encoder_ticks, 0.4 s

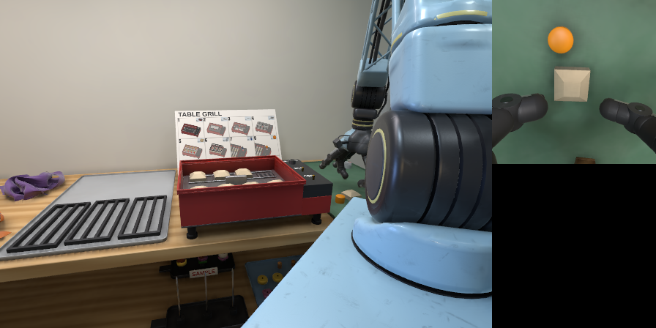R joints 68 25 -1 123 4 30 -40, 268 -498 65, 4 -3 -100, 85 -53 5, 51, tips 0 -38 161, 30 124 157, 0 36 163, -30 124 158. Torso joints 456. Base. Camera 66 360 372, 57 -76 -30, -80 -60 0
2818,2332,2042,3452,2090,2384,1597,51,0,-38,161,30,124,157,0,36,163,-30,124,158,456,0,0,2048

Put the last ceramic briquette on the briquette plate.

2819,2345,2042,3453,2092,2369,1596,52,0,-39,161,30,124,157,0,36,163,-30,125,157,456,0,0,2048
